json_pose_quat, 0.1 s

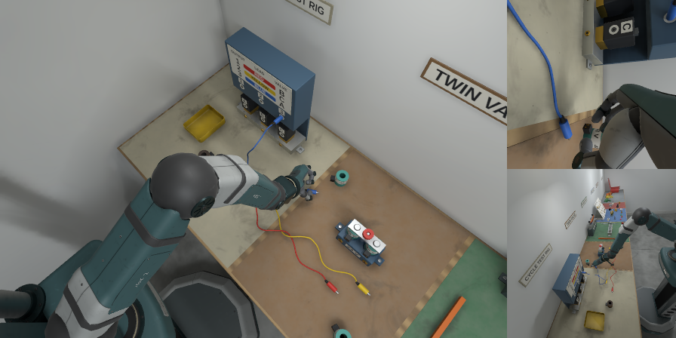R 668 -47 896, 35 -49 -80, 81 58 0, 17, tips 17 25 107, 17 69 108, 6 43 74. Camera 322 -241 1803, 26 37 -89, 72 -69 -8
{"arm": {"position": [0.668, -0.047, 0.896], "rotation": [0.282, 0.433, 0.844, -0.144], "gripper": 0.017, "thumb": [0.017, 0.025, 0.107], "index": [0.017, 0.069, 0.108], "middle": [0.006, 0.043, 0.074]}}

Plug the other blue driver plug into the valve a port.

{"arm": {"position": [0.669, -0.046, 0.870], "thumb": [0.018, 0.024, 0.106], "index": [0.017, 0.069, 0.107], "middle": [0.006, 0.044, 0.074]}}
